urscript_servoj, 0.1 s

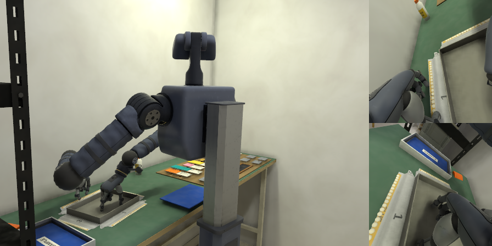R joints 66 -3 -112 85 59 -33 12, 336 204 17, 0 0 -100, 0 100 0, 54, tips 15 -1 124, 15 94 125, 6 43 75, -10 40 66, -22 39 60. L joints 21 46 -34 94 63 -60 -28, 496 261 24, -7 9 -99, -64 76 11, 40, tips 15 -10 116, 15 -85 116, 6 -43 75, -10 -40 67, -22 -39 60. Torso joints 826. Base. Camera -765 835 583, 71 -69 -15, -69 -72 3
servoj([1.1564, -0.0546, -1.9474, 1.4835, 1.0257, -0.5724, 0.2060]) # right
rq_move(111) # right
set_thumb([0.015, -0.001, 0.124]) # right
set_index([0.015, 0.094, 0.125]) # right
set_middle([0.006, 0.043, 0.075]) # right
set_ring([-0.010, 0.040, 0.066]) # right
set_little([-0.022, 0.039, 0.060]) # right
servoj([0.3675, 0.8104, -0.5973, 1.6466, 1.0988, -1.0506, -0.4813]) # left
rq_move(150) # left
set_thumb([0.015, -0.010, 0.116]) # left
set_index([0.015, -0.085, 0.116]) # left
set_middle([0.006, -0.043, 0.075]) # left
set_ring([-0.010, -0.040, 0.067]) # left
set_little([-0.022, -0.039, 0.060]) # left
set_torso([0.826])
set_base([0.000, 0.000, 0.0000])

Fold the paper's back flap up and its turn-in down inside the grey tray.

servoj([1.1443, -0.0517, -1.9532, 1.4729, 1.0168, -0.5590, 0.2023]) # right
rq_move(150) # right
set_thumb([0.016, 0.006, 0.124]) # right
set_index([0.015, 0.093, 0.125]) # right
set_ring([-0.010, 0.040, 0.067]) # right
set_little([-0.021, 0.039, 0.060]) # right
servoj([0.3652, 0.8277, -0.5935, 1.6894, 1.1017, -1.0742, -0.4545]) # left
rq_move(151) # left
set_thumb([0.015, -0.009, 0.116]) # left
set_index([0.016, -0.084, 0.117]) # left
set_little([-0.021, -0.039, 0.060]) # left
set_base([0.000, 0.000, 0.0004])
